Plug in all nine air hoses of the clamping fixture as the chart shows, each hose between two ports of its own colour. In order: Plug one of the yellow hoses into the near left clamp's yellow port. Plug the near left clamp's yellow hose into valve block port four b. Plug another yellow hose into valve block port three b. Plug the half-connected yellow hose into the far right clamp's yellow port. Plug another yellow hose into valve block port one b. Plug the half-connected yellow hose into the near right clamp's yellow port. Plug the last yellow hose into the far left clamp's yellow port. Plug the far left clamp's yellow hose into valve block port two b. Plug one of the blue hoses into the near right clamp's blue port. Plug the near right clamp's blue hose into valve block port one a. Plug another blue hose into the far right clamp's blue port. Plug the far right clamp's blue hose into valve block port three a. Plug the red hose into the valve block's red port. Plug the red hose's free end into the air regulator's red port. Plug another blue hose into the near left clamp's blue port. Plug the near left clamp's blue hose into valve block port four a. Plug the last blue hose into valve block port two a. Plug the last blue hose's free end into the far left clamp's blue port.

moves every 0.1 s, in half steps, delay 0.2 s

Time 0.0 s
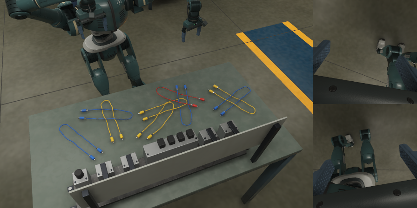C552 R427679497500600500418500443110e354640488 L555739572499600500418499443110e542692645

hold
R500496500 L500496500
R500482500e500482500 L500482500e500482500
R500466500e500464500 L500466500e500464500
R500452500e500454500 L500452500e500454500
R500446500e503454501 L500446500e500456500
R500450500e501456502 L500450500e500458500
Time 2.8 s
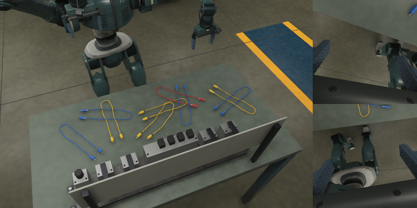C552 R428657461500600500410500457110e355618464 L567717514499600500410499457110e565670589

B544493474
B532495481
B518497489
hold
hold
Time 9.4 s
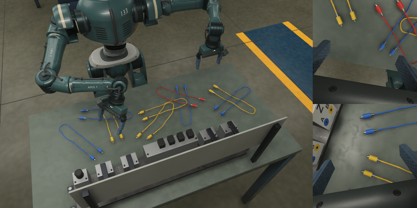C552 R450734396470587460420500560110e391685421 L569717483499600500406499465110e573670558

hold
hold
L497500497499500503500
L486502490496496506500
L474504481493494511500
L460504471490490518500
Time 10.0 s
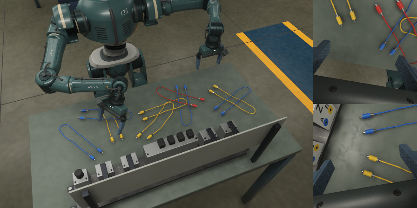C552 R450734396470587460420500560110e391685421 L568717483498600500406498465110e573670558

L446504462486486528500
L432500452485482535500
L420494445485476541500
L411484438486472550500e505510477
L400472433486468558500e504510480
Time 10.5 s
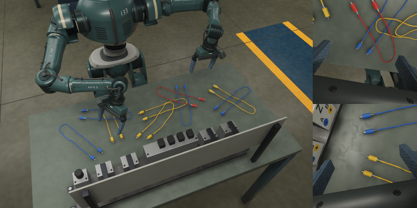C552 R450734396470587460420500560110e391685421 L555718474477597488415474455110e574673554

L397458430491464565500e504512475
R500502500 L392444428496460573500e503516473
L395428422503456582500e503520471
L405414421511452587500e502520470
L417402419520452595500e502516463
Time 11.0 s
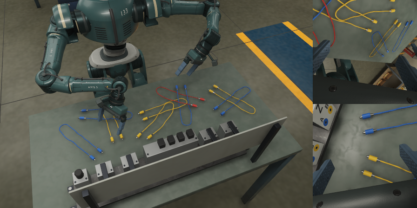C552 R450734396470587460420500560110e391685421 L528708457436570468460434436110e575677547

L433396417529452600500e501514460
L451394415539454605500e499518462
L472402412548456608500e498518458
L490414410556458612500e496514453
L506434407564462611500e497510455
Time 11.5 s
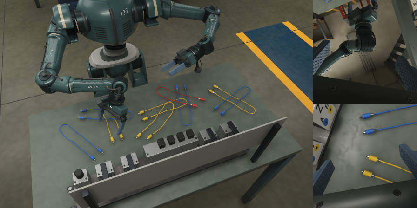C552 R450734396470587460420500560110e391685421 L510682436417515447544458420110e574681537

L518458405571466611500e494512451
L525484407577468611500e491514450
L526512410580468608500e490514453
L522540418582468603500
L517564426585470597500e489502451
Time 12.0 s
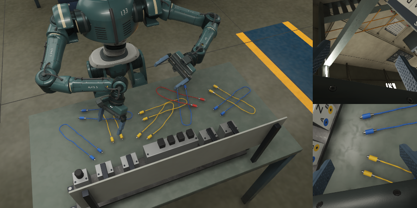C552 R450734396470587460420500560110e391685421 L513671412440486421557563446110e573684524

L507584440585470591500e487504450
L494600458586470582500
L486604477585470572500
L475606496584472564500
L466604512580474555500e485492458
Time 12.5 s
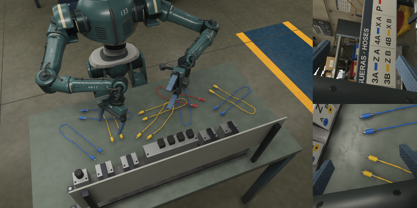C552 R450734396470587460420500560110e391685421 L514690396465518408490597523110e569685512

L461596527578474547500e486488460
L460586537573476538500e484488461
L459574546568478531500e486490467
L463560551564482524500
L467548550555484517500
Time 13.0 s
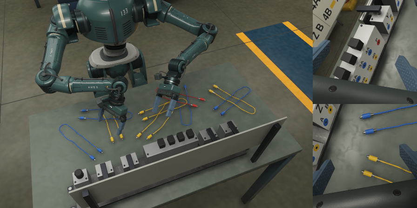C552 R450734396470587460420500560110e391685421 L505715402467563430445547569110e565682502

L470538547547486513500
L475530543539490510500e488492479
L481520536532492506500e493490486
L486514528523494505500e493492487
L491508518514496504500
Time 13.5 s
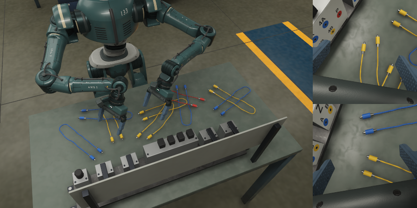C552 R450734396470587460420500560110e391685421 L498726414464584458432508573110e563681497

L496504508
L498500501
hold
hold
L506524487502500499460
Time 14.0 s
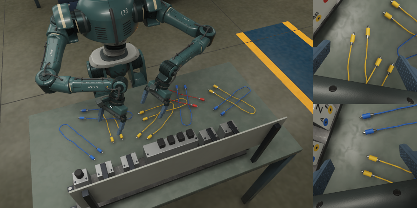C552 R450734396470587460420500560110e391685421 L496727418464586465430500572110e562681496

L510552475502500499460
L515586465500502500460
L517600462500502500460
L515594471500500500460
L509572482500500500460
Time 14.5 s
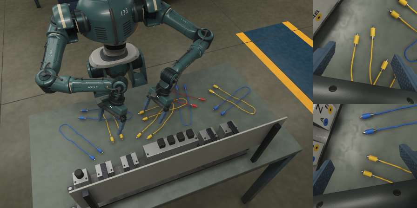C552 R450734396470587460420500560110e391685421 L498740412464587466431500572085e558688493

L504542492499500498460
L501516497499500498465
hold
hold
hold
